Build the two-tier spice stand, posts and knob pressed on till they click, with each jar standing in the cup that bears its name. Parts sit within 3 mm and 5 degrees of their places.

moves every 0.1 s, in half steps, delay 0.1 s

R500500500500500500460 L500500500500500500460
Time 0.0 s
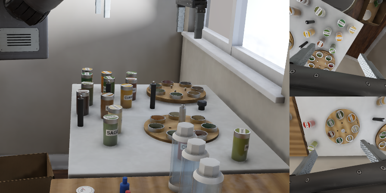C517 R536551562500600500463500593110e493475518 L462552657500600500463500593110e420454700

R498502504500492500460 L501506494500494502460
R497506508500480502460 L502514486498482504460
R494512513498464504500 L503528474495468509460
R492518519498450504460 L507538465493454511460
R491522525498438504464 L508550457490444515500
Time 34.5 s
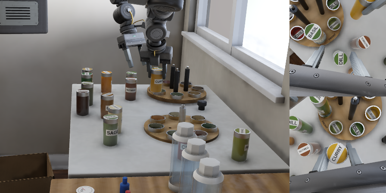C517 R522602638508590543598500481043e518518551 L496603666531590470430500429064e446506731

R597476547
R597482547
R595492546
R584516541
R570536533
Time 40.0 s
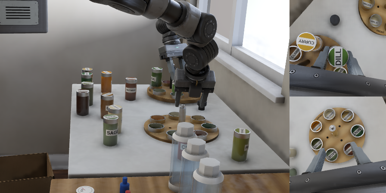C517 R540603548497584554600500506064e492514482 L539606643525590465419500441043e468515689

R482504387502492500500
R483504393502492500500
R485502407502494502500
R489502428502496502500 L500500502
R492502449502496500500
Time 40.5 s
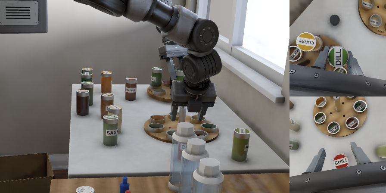C517 R536603523493583556599500512064e484514475 L539606642525590465419500441043e468515689

R495502473
R497500490
hold
hold
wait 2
R503524504 L500504500
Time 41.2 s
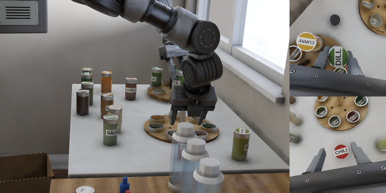C517 R535604519493582556599500513064e483514474 L539606643525590465419500441043e468515689

R507548507 L500510502
R505560505 L500520502
R504550502 L502526502
R500532500 L500524500
R500516500 L498514500
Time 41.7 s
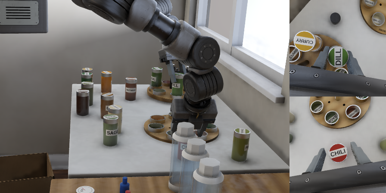C517 R536614520493582556599500513064e487519478 L539611643525590465419500441043e468519687

R500506500
L500502502
hold
R500500500500500500471 L500502500500500500513
hold
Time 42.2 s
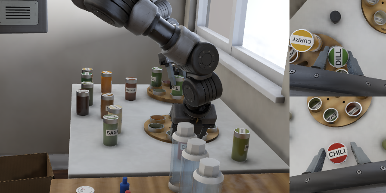C517 R536616520493582556599500513062e488520478 L539612643525590465419500441043e468520687

hold
hold
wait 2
R500496502 L500496500
R499480506 L500480502
R498460516e491476491 L498458500
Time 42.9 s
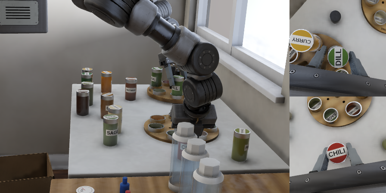C517 R536616520493582556599500513043e487519478 L539612643525590465419500441056e468519687

R497446540500502500500e493468491 L494430497
R495442568500504500500e495476493 L481420492500502500508
R496442592500504500500 L455432474498502498500
R497444606500506500500 L423462458496504498500
R496444612500506500500 L402488443496506498500
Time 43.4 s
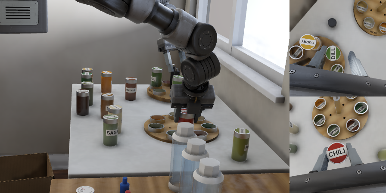C517 R536603535494583556599500510043e487514477 L533596639526590464419500442064e466506696

R496446614500506500500 L399502441496506498500
R496450614502506500500 L395512438496506499500e494498517
R496458614502506500500 L395514438494506499500e497502510
R495468616500506500500 L397514441494506497500
R495476620500506500500 L397512441494506497500
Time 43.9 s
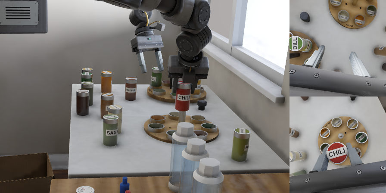C517 R535591563497583556600500505043e495511485 L508597625526588460416500446064e464505700

R494484624500506500500e552494569 L395512438494506497500
R496484625502506500500e553492573 L395512438496506499500
R497484623500506500500 L395512438496506499500
R495484620500508500500 L397512441496506498500
R495486622500508500500 L395512438494508497500e514528453
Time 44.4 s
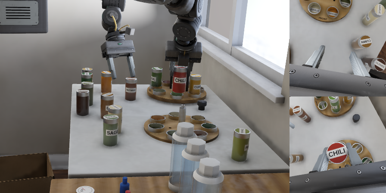C517 R534587594500583556600500499043e508510504 L482600609526585455414500450064e466511695

R495486620500506500500 L399512441494506497500e514524439
R495484622500506498500 L404512444496506499500e512526433
R495484620502506498500 L415510451496504499500e508526435
R495484620502508500500 L434508461496504499500
R497484621500508500500 L453504474
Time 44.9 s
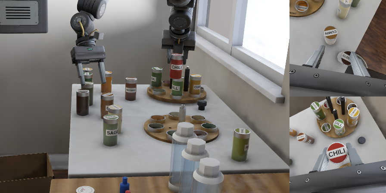C517 R533584624503583556600500494043e517509530 L458603596526583451411500454064e469517680

R497484623500506500500 L473502487
R497486623500506498500
R495486620500506498500
R494484624500508498500
R495484620500508500500e480486623 L500500500
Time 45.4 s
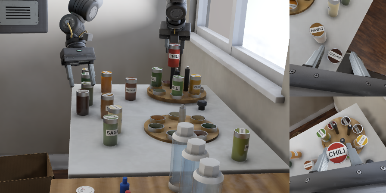C517 R532580655507583556599500488043e517509560 L454603593525583450411499454064e469518676

R495486620500508500500
R495494618500506498500
R496512612500506498500
R498554582
R500592550502504500500
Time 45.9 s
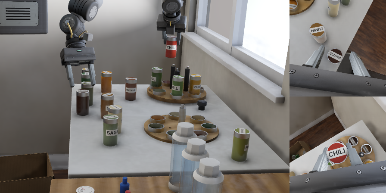C517 R531580684510583555598500482043e509510589 L454603593525583450411500454064e469518676

R501608522
R503600510
R501580504
R500558502
R500530500
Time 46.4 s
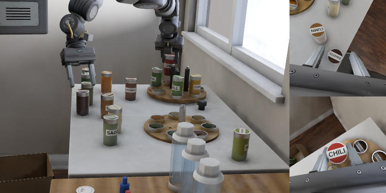C517 R531603690510582556598501481043e504526596 L454604593525583450411499454064e469518676

hold
R500500498
hold
hold
R498504500 L502524500e494540515
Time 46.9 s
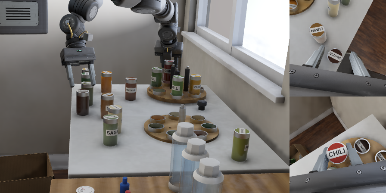C517 R531606690510582556598500481043e503527596 L454604593525583450411499454064e469518676

R498510498 L504548501e486584532
R498520498 L504560502
R500528500 L502552502500500498500
R500522502 L500532500
R500514500 L498518498
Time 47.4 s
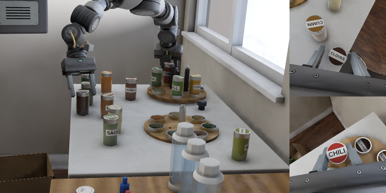C517 R531610690510582556598501481043e502530597 L454614594525583450411500455064e466534681

hold
hold
R500500500
R500500498498500500513 L500500500500500500471
hold
